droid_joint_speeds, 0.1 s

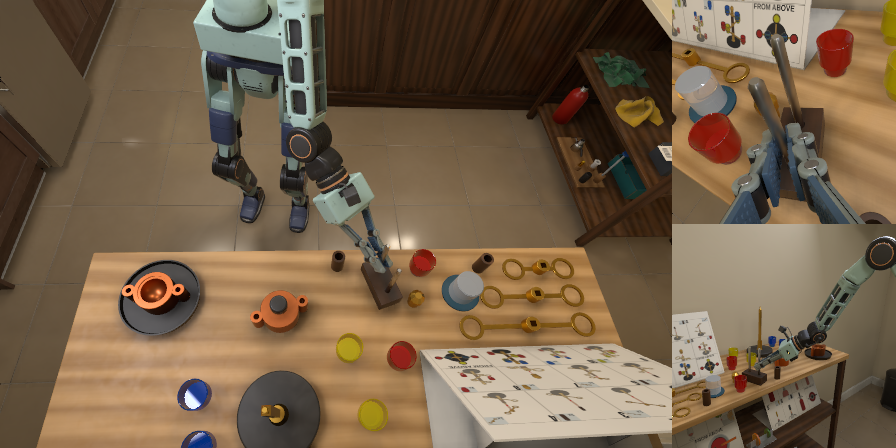R joints -40 51 -10 101 142 32 29, 585 447 80, 49 64 -59, 79 -61 0, 8. Torso joints 421. Camera 900 365 774, -48 -3 -88, -18 98 7

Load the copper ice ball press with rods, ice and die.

[0.13, -0.36, 0.13, 0.06, -0.36, -0.27, 0.26, 1.00, 0.001]
